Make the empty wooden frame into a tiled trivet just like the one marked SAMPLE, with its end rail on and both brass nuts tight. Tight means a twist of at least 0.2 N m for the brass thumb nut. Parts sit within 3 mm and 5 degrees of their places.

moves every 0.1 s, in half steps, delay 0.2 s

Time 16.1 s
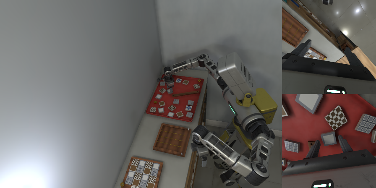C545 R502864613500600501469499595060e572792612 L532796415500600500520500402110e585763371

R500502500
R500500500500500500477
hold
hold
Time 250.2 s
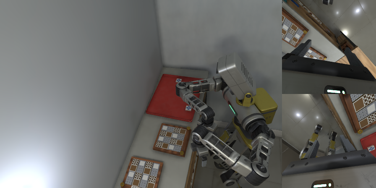C545 R551825466500600501424499565070e522782531 L532796415500600500520500402110e585762371

hold
hold
hold
hold
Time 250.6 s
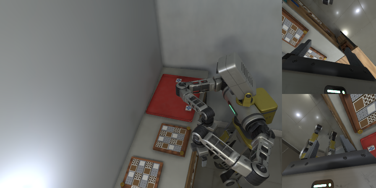C545 R551825466500600501424499565070e522782531 L532796415500600500520500402110e585762371

done
